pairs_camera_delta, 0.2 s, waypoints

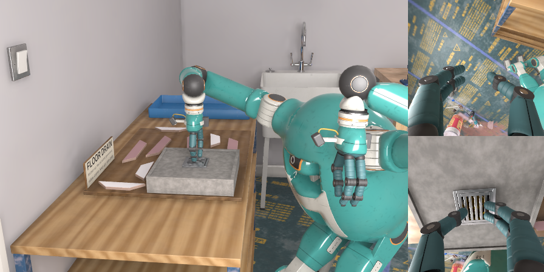R -29 63 1537, 2 95 32, 14 -32 94, 29, tips 0 -24 145, 12 23 146, -12 22 147. L 296 123 986, -6 98 18, -9 -19 98, 39, tips 0 29 145, 12 -28 147, -12 -28 147. Base. Camera 628, -2 -95 -31

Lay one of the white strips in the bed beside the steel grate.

R: position x=-9 y=-13 z=-7 rotation rx=-1.1 ry=-0.6 rz=+1.9 grip=+1 thumb thumb_x=+0 thumb_y=+0 thumb_z=+0 index index_x=+0 index_y=+0 index_z=+0 middle middle_x=+0 middle_y=+0 middle_z=+0 | L: position x=+0 y=+0 z=+0 grip=+1 thumb thumb_x=+0 thumb_y=+1 thumb_z=+1 index index_x=+0 index_y=+0 index_z=-1 middle middle_x=+0 middle_y=-1 middle_z=+0 | base forward=+0 left=+0 turn_left=+0.0
